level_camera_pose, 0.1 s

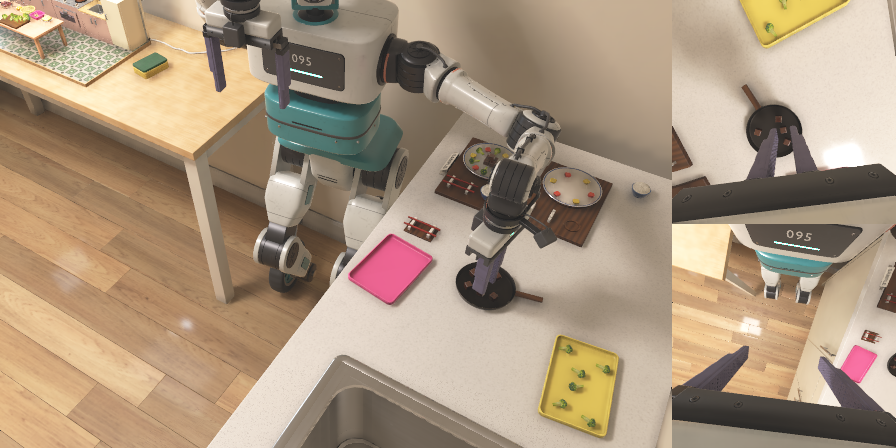R -164 713 1015, 0 100 0, 92 0 -40, 128. L 278 942 734, 0 100 1, -67 0 -74, 23. Base. Camera 991, 0 73 68, 100 0 0
R459678504500600500592500460128 L570736433500600501433500426023 B500500500

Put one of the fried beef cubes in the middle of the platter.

L569737434500600500433500426023
